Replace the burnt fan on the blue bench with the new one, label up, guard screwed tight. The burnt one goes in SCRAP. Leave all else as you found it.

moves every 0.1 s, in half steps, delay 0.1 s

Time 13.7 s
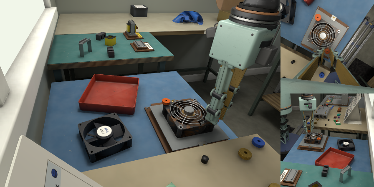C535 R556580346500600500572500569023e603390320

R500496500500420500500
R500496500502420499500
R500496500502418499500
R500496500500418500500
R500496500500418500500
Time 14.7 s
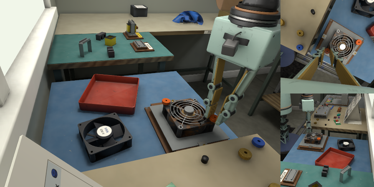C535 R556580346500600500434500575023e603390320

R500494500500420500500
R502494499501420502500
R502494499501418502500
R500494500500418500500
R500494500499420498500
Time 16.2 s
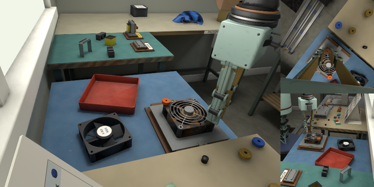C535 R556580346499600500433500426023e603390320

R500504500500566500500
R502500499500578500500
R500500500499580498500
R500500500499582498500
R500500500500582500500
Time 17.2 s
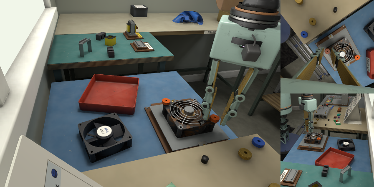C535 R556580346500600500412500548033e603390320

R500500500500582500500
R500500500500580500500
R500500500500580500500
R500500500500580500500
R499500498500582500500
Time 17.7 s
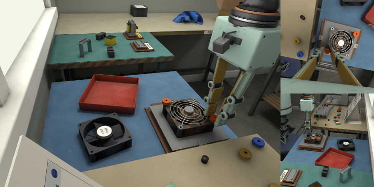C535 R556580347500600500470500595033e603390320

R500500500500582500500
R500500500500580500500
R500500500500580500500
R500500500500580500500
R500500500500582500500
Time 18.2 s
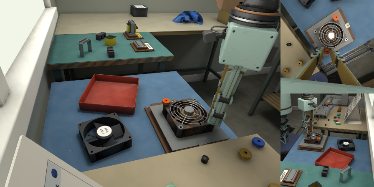C535 R556580346500600500551500586033e603390320

R500500500500582500500
R500500500500582500500
R500500500498580501500
R500500500498580501500
R500500500500580500500
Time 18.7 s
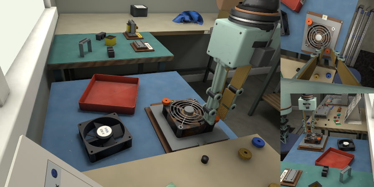C535 R556580346500600500594500533033e603391320

R500500500500582500500
R500500500500582500500
R500500500500582500500
R500500500500582500500
R500500500500580500500
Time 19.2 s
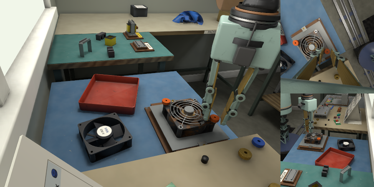C535 R556580346500600500587500451033e603391320

R500500500500580500500
R500500500500580500500
R500500500500582500500
R500500500500582500500
R500500500500580500500
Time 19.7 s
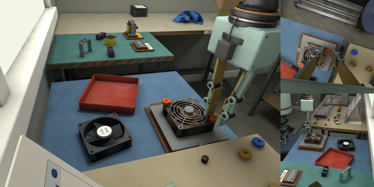C535 R556580346500600500536500407033e603391320

R500500500500580500500
R500502500500580500486
R500502500500556500500
R500500500500520500500
R500498500500476500500
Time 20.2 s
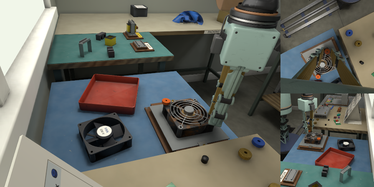C535 R556581346500600500468500405032e603391320

R500498500500440500500
R500498500500422500500
R500498500500418500500
R500498500500418500500
R500498500500418500500
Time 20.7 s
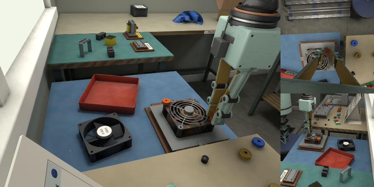C535 R556581346500600500526500403024e603391320

R500498500500420500500
R500498500500420500500
R500496500500420500500
R500496500500418500500
R500496500500418500500
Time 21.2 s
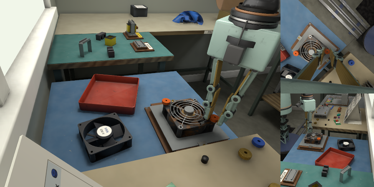C535 R556581346500600500586500448024e603391320

R500496500500420500500
R500496500500420500500
R500496500500418500500
R500496500500418500500
R500496500500420500500
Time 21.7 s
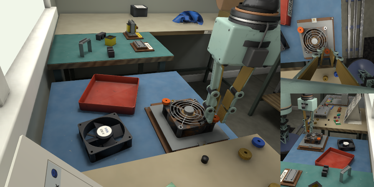C535 R556581346500600500599500515024e603391320

R500494500500418500500
R502494499502418499500
R502494499500418500500
R502494499500420500500
R500494500500420500500
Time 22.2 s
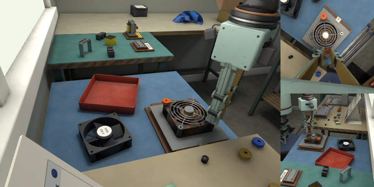C535 R556581346500600500561500579024e603391320

R500494500502420499500
R500494500500418500500
R502494499500418500500
R502494499500418500500
R500492500502420499500
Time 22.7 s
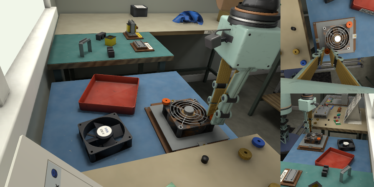C535 R556580346500600500489500599024e603391320

R500492500500418500500
R502492499500420500500
R500492500500420500500
R500492500502418499500
R500492500500418500500
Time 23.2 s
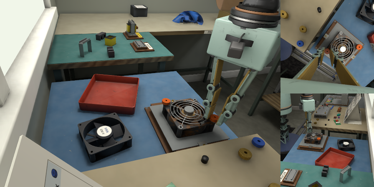C535 R556580346500600500423500564024e603390320

R502492499498420501500
R500492500498420501500
R500492500502418499500
R500492500503418500500
R500492500501420502500
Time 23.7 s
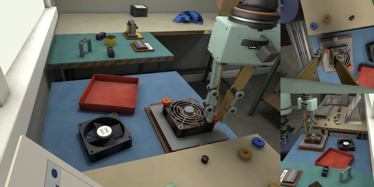C535 R556580346500600500400500492024e603391320

R500492500498418501500
R500492500499418498500
R500492500502434499500
R500492500503466500500
hold
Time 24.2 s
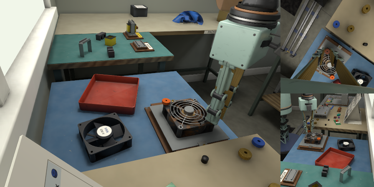C535 R556580346500600501433501426024e603390320

hold
R500496500498502501510
R500500500500510500508
R500502500500538500500
R500502500500566500500
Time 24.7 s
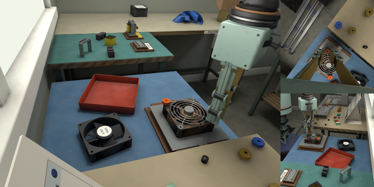C535 R556580346500600500431500427024e603390320

R503500500500580500500
R502500499500582500500
R500500500500580500500
R500502500500580500500
R500502500500582500500
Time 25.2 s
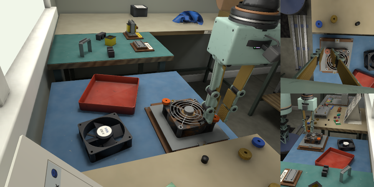C535 R556580346500600500401500488032e603390320

R500500500500582500500
R500498500500580500500
R500500500500580500500
R500500500500582500500
R500500500500580500500
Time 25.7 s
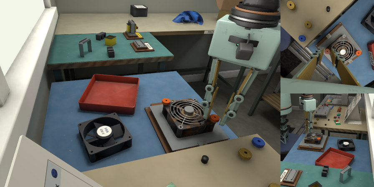C535 R556580346500600500421500561032e603390320

R500500500500580500500
R500500500500582500500
R500500500500582500500
R502500499500582500500
R499500498500580500500
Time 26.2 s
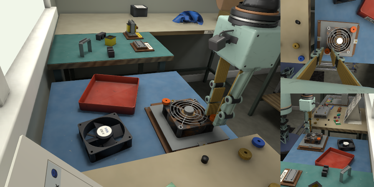C535 R556580346500600500493500600032e603390320

R499500498500580500500
R500500500500580500500
R501500502500582500500
R500500500500582500500
R500500500500580500500
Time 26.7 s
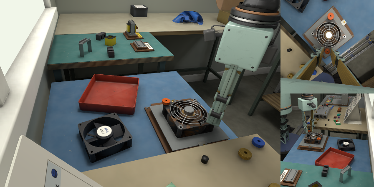C535 R556580346500600500558500581032e603390320

R500500500500580500500
R500500500498582501500
R500500500498582501500
R500500500500580500500
R500500500500580500500
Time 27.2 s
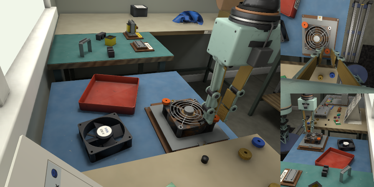C535 R556580346500600500599500510032e603390320

R500500500500582500500
R500500500500582500500
R499500498500580500500
R500500500500580500500
R500500500500580500500
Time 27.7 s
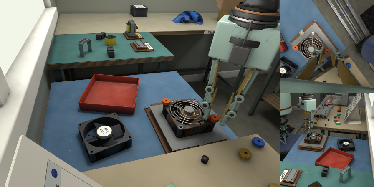C535 R556580346500600500583500445032e603390320

R500500500500582500500
R500500500500582500500
R500500500500582500500
R500502500500580500500
R500502500500580500500
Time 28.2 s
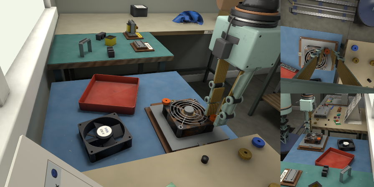C535 R556580346500600500521500402032e603391320

R500500500500580500487
R500500500500554500500
R500500500
R500500500500476500500
R500500500500440500500
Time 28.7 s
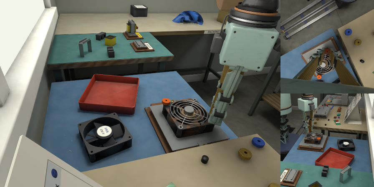C535 R556581346500600500469500405024e603391320

R500498500500422500500
R500498500500418500500
R500498500500418500500
R500498500500420500500
R500496500500420500500
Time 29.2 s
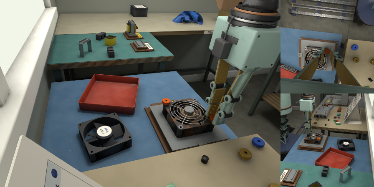C535 R556581346500600500533500406023e603391320

R500496500500420500500
R500496500500420500500
R500496500500418500500
R500494500500418500500
R500494500500420500500
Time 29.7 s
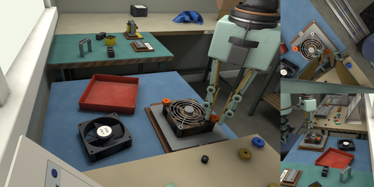C535 R556580346500600500593500462023e603391320

R500494500500418500500
R500494500500418500500
R500494500500418500500
R502494499500420500500
R502494499500420500500
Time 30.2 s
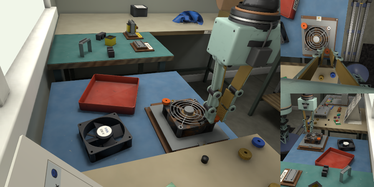C535 R556580346500600500593500537023e603390320

R502492499500418500500
R500492500500420500500
R500492500500442500500
R500492500500472500500
hold
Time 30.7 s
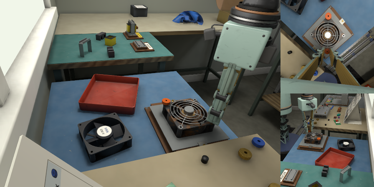C535 R556580346500600500552500586023e603390320

hold
R502492499500496500500
R502492499500468500500
R502492499502436499500
R500492500502420499500
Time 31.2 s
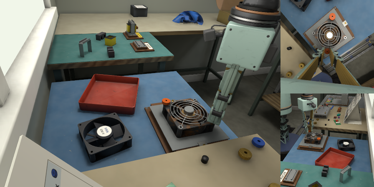C535 R556580346500600500536500593023e603390320

R502492499500418500500
R502492499498418501500
R502492499500418500500
R500492500502418499500
R500492500502420499500
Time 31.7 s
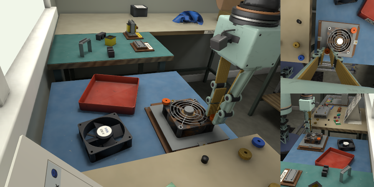C535 R556580346499600500468500595023e604390320

R500492500500418500500
R500492500500418500500
R500492500500418500500
R500494500500418500500
R500494500500418500500
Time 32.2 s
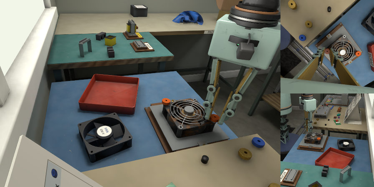C535 R556580346500600500408500539023e603390320

R500494500501420502500
R500494500501420502500
R500494500500420500500
R500494500502418499500
R500494500500418500500
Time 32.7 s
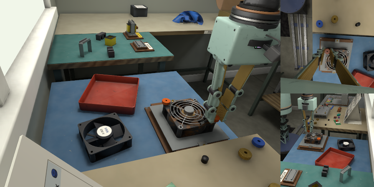C535 R556580346500600500407500464023e603390320

R500494500500420500500
R500494500500446500500
hold
hold
R500498500499502498510
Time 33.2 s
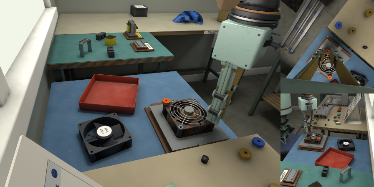C535 R556580346499600500433500425023e603390320

R500502500499510498500
R500504500500536500500
R502504499501564502500
R502502499500580500500
R500500500500582500500
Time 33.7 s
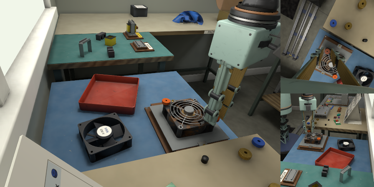C535 R556580346500600500416500445033e603390320

R500500500500582500500
R502500499500582500500
R500500500500580500500
R500500500500580500500
R500500500500582500500
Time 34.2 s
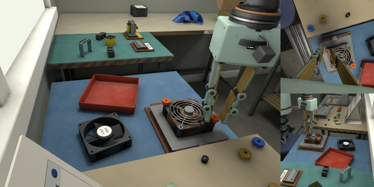C535 R556580346500600500402500519033e603390320

R500500500500582500500
R500500500500580500500
R500500500500580500500
R500500500500580500500
R500500500500582500500
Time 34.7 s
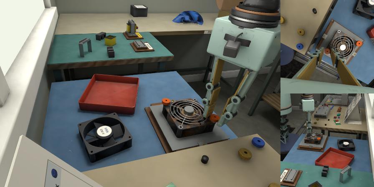C535 R556580346500600500443500582033e603390320

R500500500500582500500
R500500500500580500500
R500500500500580500500
R500500500500582500500
R500500500500582500500
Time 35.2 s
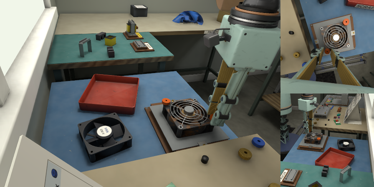C535 R556580346500600500515500599033e603390320

R500500500500580500500
R500500500500580500500
R500500500498582501500
R500500500498582501500
R500498500500582500500
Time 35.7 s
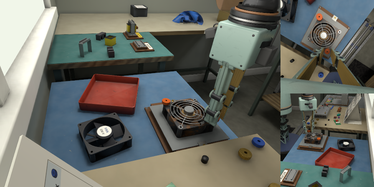C535 R556580346500600500584500554033e603390320

R500500500500580500500
R500500500500580500500
R500500500500582500500
R499500498500580500500
R500500500500580500500
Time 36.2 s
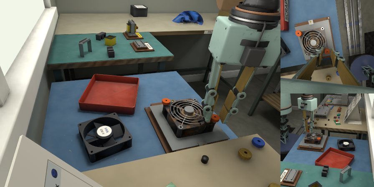C535 R556580346500600500599500488033e603390320

R500500500500582500500
R500500500500582500500
R500500500500582500500
R500500500500580500500
R500500500500580500500
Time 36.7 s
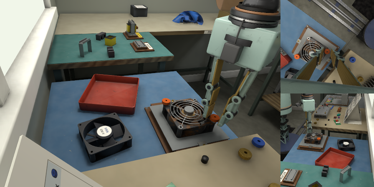C535 R556580346500600500556500417033e603390320

R500500500500580500500
R500502500500582500500
R500502500500582500500
R500500500500580500486
R500500500500554500500
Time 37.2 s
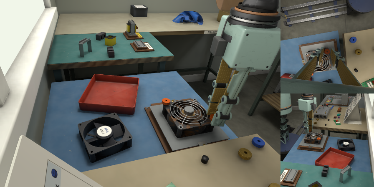C535 R556581346500600500491500400033e603391320

hold
R500500500500476500500
R500500500500440500500
R500498500500422500500
R500498500500418500500
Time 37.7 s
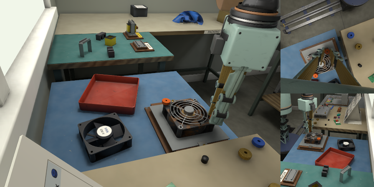C535 R556580346500600500495500400024e603391320

R500498500500420500500
R500498500500420500500
R500496500500418500500
R500496500500418500500
R500496500500418500500
